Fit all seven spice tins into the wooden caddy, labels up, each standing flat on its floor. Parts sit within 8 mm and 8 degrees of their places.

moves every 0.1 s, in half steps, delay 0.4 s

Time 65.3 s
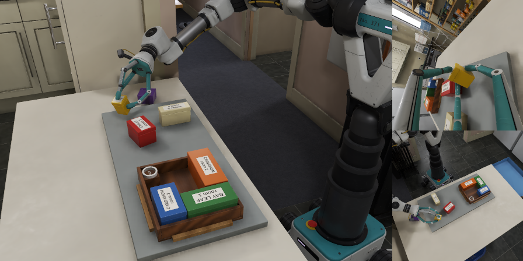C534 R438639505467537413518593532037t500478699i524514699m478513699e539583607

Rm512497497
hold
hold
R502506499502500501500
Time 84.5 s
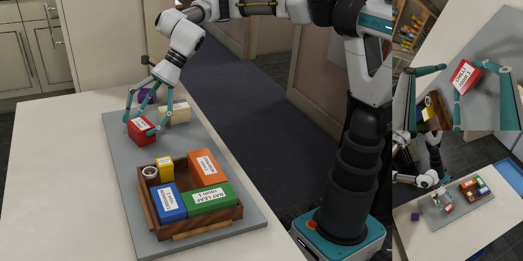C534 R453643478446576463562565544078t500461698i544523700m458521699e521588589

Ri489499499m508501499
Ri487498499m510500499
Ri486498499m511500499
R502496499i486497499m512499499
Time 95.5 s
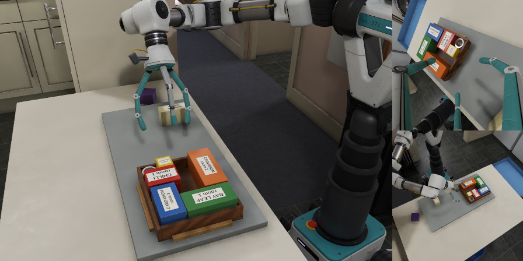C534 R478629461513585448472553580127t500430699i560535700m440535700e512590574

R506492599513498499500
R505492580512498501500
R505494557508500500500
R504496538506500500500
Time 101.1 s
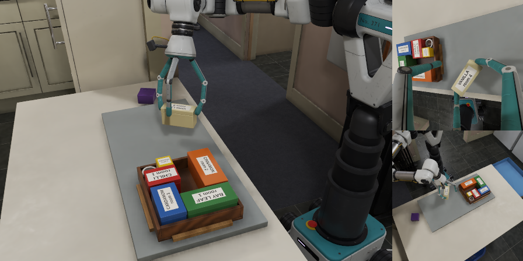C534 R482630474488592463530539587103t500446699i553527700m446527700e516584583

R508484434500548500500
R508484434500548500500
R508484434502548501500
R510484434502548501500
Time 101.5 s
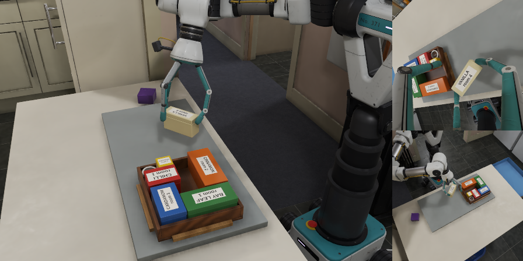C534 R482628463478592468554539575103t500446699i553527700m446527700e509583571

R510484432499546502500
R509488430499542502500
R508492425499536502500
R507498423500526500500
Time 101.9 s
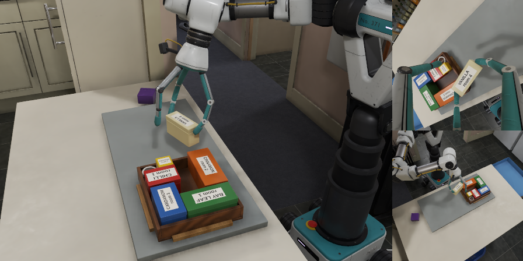C534 R483626452470592476573538556103t500446699i553527700m446527700e503582554

R506502427500516500500
R506504441
R505504458
R504502476
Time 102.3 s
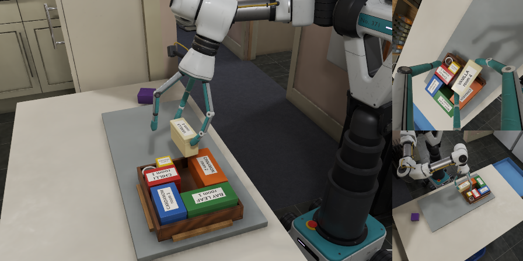C534 R483624442465592484584539538103t500446699i553527700m446527700e500580536

hold
hold
hold
hold
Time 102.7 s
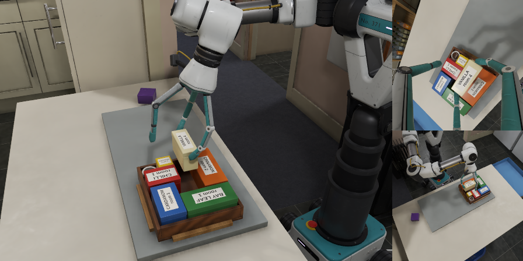C534 R484625430464592488588538529103t500446699i553527700m446527700e500580524

R502496499
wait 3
R501502498
R499506496502500499500
R499516496
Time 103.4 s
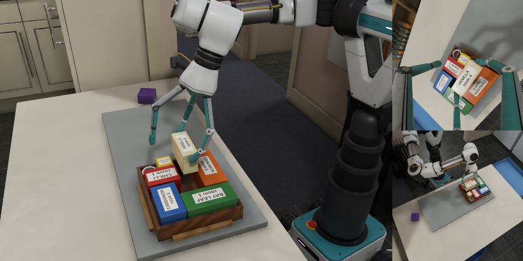C534 R484625428463592488587539530103t500446699i553527700m446527700e500580523

R501520496
R502526499
R502528501
R502532501
R502532501
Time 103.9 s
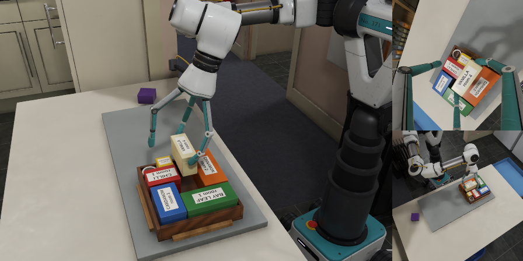C534 R483627428464593489588538530103t500446699i553527700m446527700e500580522

R502532501
R501530502
R501530502
R501528502
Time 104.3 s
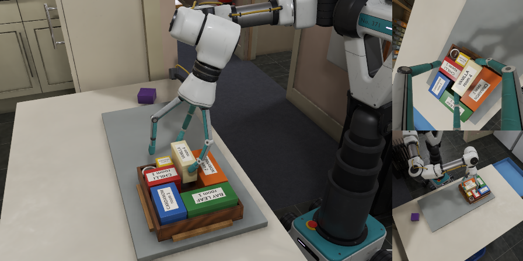C534 R483633428464593489588538530103t500446699i553527700m446527700e500583523

R502522501
R502514501
hold
hold
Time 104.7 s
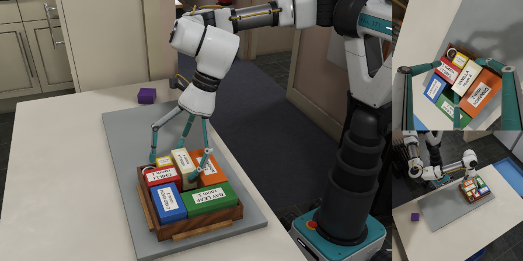C534 R483639428464593489588538530103t500446699i553527700m446527700e501586524

hold
R502498499
R501496498t500496500i495500500m506500500
R499496498t500489500i502505500m498504500
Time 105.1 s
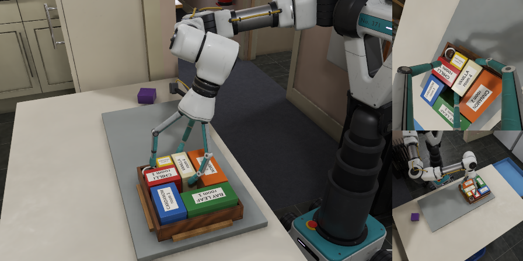C534 R483641429464593489588538530103t500446699i553527700m446527700e501588524

Rt500485500i507508500m494507500
R501496498t500488500i508507500m493507500
Rm494505500
Ri502501500m498502500
hold
R502496501
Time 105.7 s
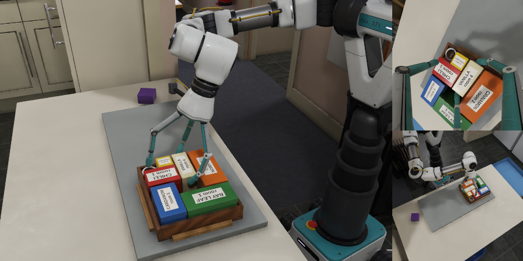C534 R482641428464593489588538530115t500436700i555532700m444531700e501588524

Rm500499500
hold
R502498499
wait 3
R502478501t500503500i498499500m502499500
R502458509t500508500i493496500m507496500
R496448536501500502500t500512500i490494500m510495500
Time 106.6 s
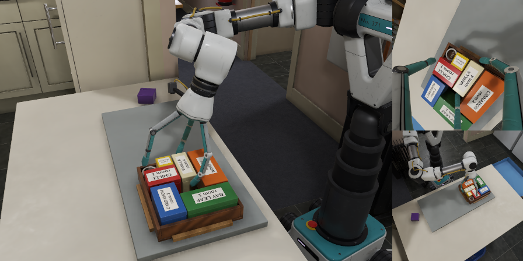C534 R482641428464593489588538530128t500430700i561535700m439535700e501588524

R493454571504500507500t500512500i490494500m510495500
R486470602505500512500t500512500i490494500m510494500
R484482620506498514500t500512500i490494500m510494500
R483490628506498514500t500505500i491495500m509494500
R482492632509498513500t500504500i496498500m504498500
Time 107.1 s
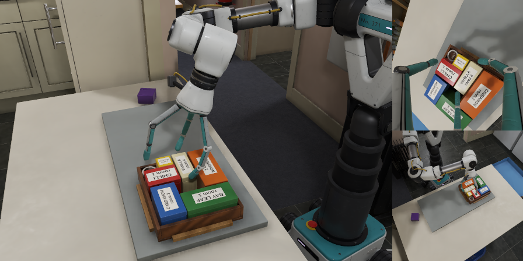C534 R482636430464593489588538530113t500438700i555532700m445532700e500585526

R482494632509500513500t500504500i496498500m503498500e526484623
R483494630509500513500t500514498i486492498m514492498
R483494630509500513500t500503500i495497500m505497500
R483492630509500513500t500497500i502501500m498501500
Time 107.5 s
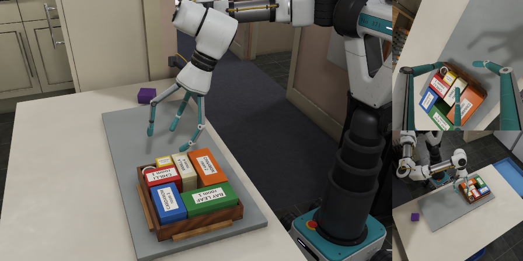C534 R478632450457590491584544532085t500452700i543525700m457525700e501583543

R483494630509500513500t500492501
R483494630509500511500
R481494630510500509500i502501500
R481494630510500509500
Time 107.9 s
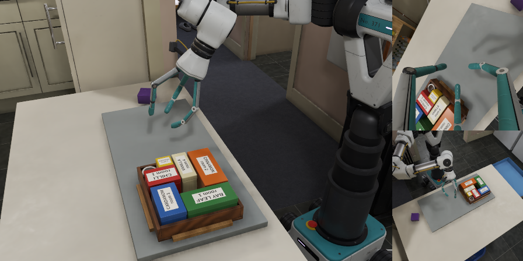C534 R474631471450587494581548534065t500461699i534519699m466520699e506580565

R481494630511500507500
R483494630511500507500
R481494630511500507500
R481494628511500507500
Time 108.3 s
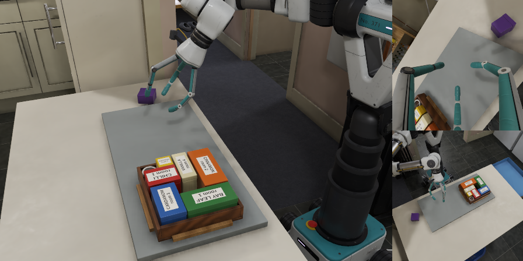C534 R470630497444583499576553537079t500454699i539523699m460523699e517578586

R483494624511500507500
R485496616509500507500
R484496602507500506500
R487496584507500504500
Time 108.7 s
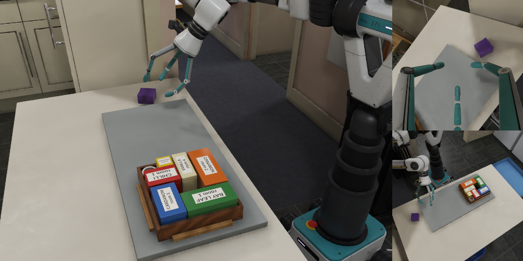C534 R466630520440580504574554541079t500454699i539523699m460523699e533574603

R492496560505500504500e547492523
R495496540
R500496521
hold
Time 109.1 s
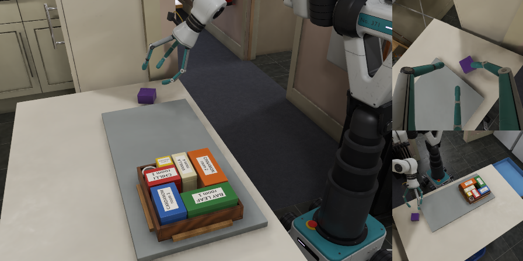C534 R462629539437578507572554543079t500454699i540523699m460523699e549570615

R502496501502500501500
hold
hold
hold
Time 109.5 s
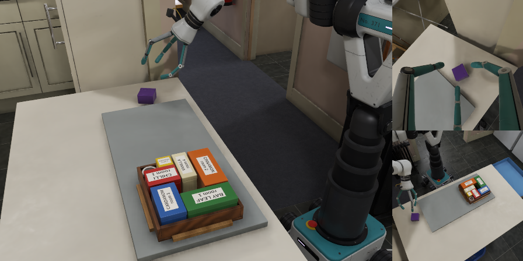C534 R460629551436576509571554545079t500454699i540523699m460523699e556568618

hold
hold
hold
R503498497
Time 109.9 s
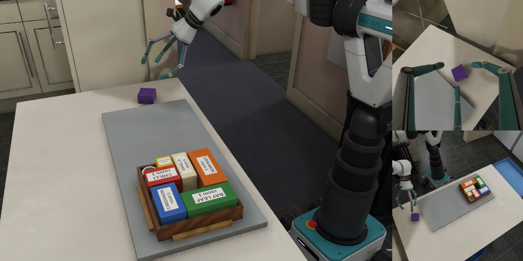C534 R460629551436576510571554545079t500454699i540523699m460523699e556568618

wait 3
R498504499498500493500
R494510500497500487500
R487520503496502476500
R483528502494502469500
R479536502492502462500
R474540503493502459500
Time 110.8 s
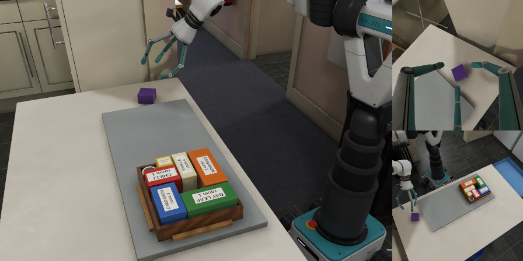C534 R460629551437577510572553545079t500454699i540523699m460523699e555569618

R474542503493502457500
R472542503491502456500
R474542503491502456500
R476540504493502459500
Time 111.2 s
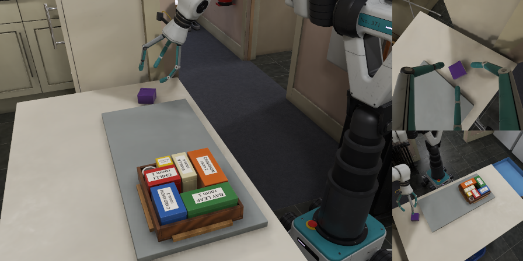C534 R458634551448585508579544543079t500454699i540523699m460523699e549570615

R479536502494500463500
R481534501494500469500
R487536501496502478500
R494540500498502485500
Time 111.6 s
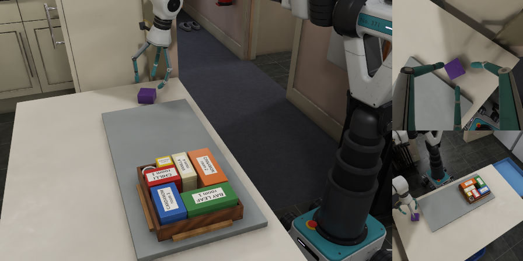C534 R454644552476597504589521540079t500454699i540523699m460523699e539574608

R498538501
R502530501
R502516499
R504506499
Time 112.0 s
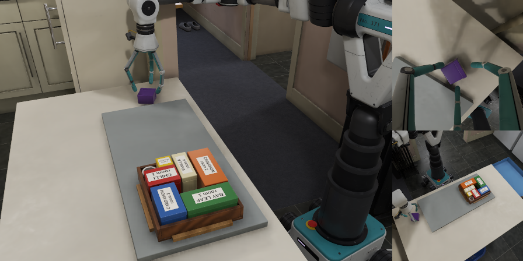C534 R452651552497600500592503539079t500454699i540523699m460523699e530577600

hold
hold
hold
hold
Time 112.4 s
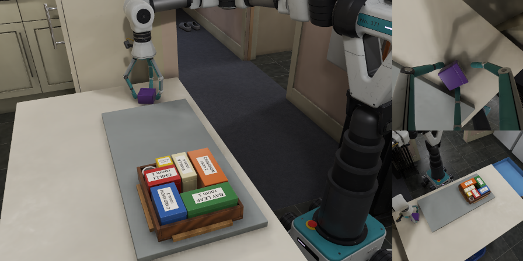C534 R451657552500600500592500539079t500454699i540523699m460523699e528579599

hold
Rt500505500i496498500m504498500
hold
Rt500505500i496498500m504498500
Rt500505500i496497500m504498500
Rt500505500i496497500m504498500
Rt500505500i496498500m504498500
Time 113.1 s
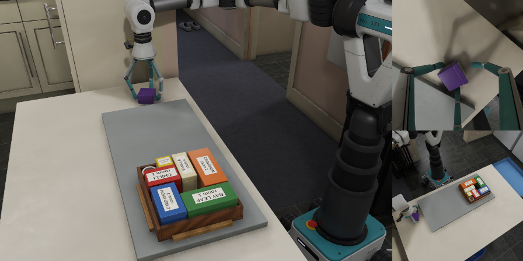C534 R451657552500600500592500539078t500455699i539523699m461523699e528579599

Rt500499500i496498500m500499500
Rt500499500i496498500m499499500
Ri496498500
Ri496498500
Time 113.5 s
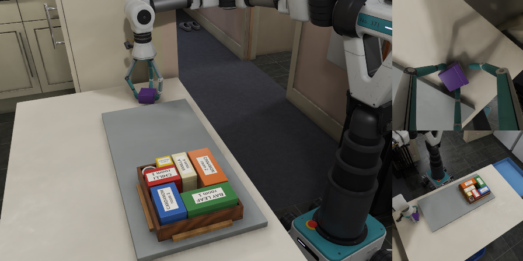C534 R451657552500600500592500539067t500461700i534520699m465520699e528579599

Ri496498500
Ri496497500
Ri496497500
Ri496497500
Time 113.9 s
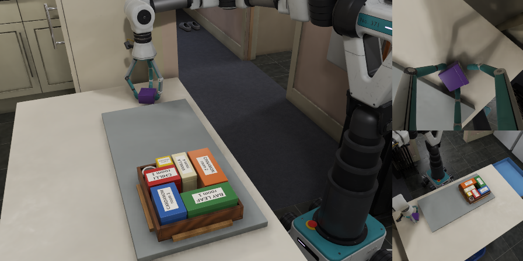C534 R451657552500600500592500539063t500461700i529517699m465520700e528579599

Ri496498500
Ri496498500
Ri496498500
Ri496498500
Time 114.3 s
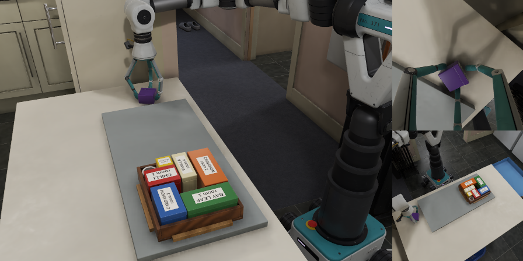C534 R451657552500600500592500539059t500461700i524514699m465520700e528579599

Ri496498500
Rt500502500i498499500m503499500
Rt500507499i494496498m508496499
Rt500510498i491495496m512493498
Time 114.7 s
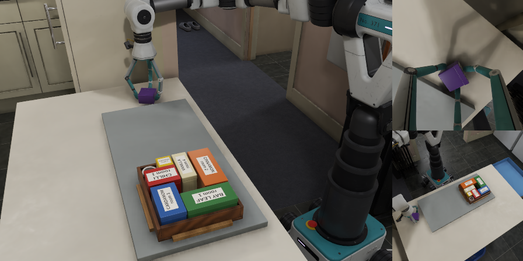C534 R451657552500600500592500539055t500461700i519511699m465520700e528579599

Ri490495496
Rt500509499i490494497m511492498
hold
Rt500508499
Ri492495497
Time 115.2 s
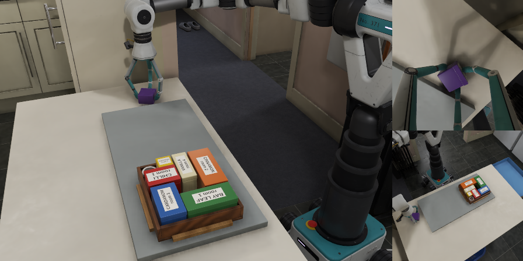C534 R451657552500600500592500539051t500463699i516510699m467520700e528579599

hold
R502486499
R502466499
R505450491499506498500
R508446477493518494500
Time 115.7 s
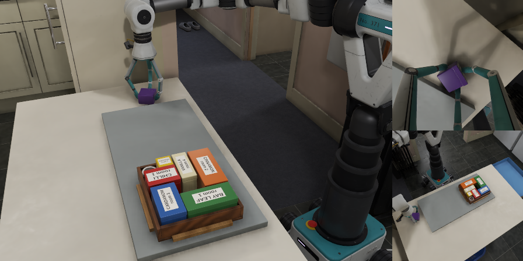C534 R451657552500600500592500539050t500463699i515509699m467520700e528579599

R510454463489530489500i492496498m511491498
R512470456487538486500
R513482452486540484500e481502480
R514490450486540482500
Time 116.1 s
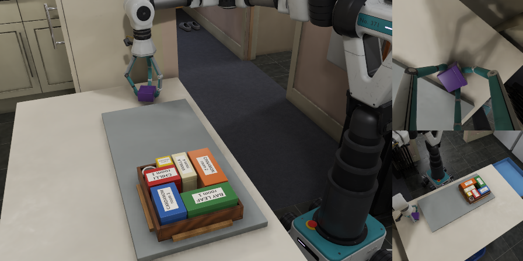C534 R451653552500600499592500538049t500463699i515509699m467520700e528579599

R513490452487542480500
R514492450489542480500
R514492450489540480500
R514492450489540478500
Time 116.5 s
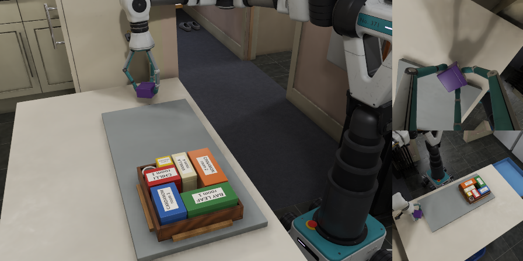C534 R454648544507599491598495519049t500463699i515509699m466520700e526579596

R513492452490540476500
R514492450490540475500
R514492450492538475500
R516492450492538475500i493497498m511490498
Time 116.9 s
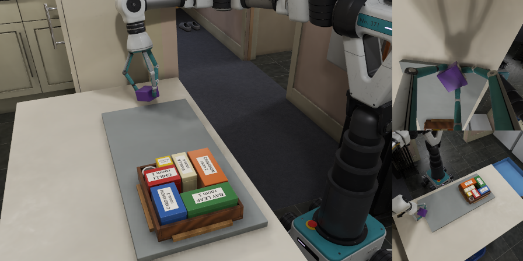C534 R456647535515597482598484495049t500463699i515509699m466520700e523580593

R516492450495538474500
R516492450495538472500
R514492448495536472500
R514492450496536470500
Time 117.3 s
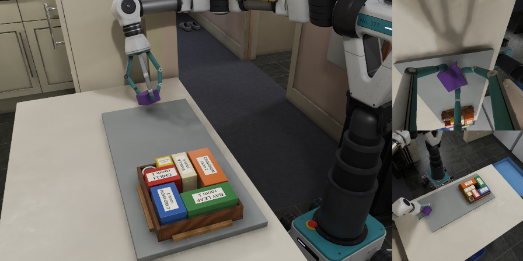C534 R458645526524593471591468473049t500463699i515509699m466520700e520582590

R514492450496536470500
R514494450496534468500
R514494450498534468500
R516494450499532466500
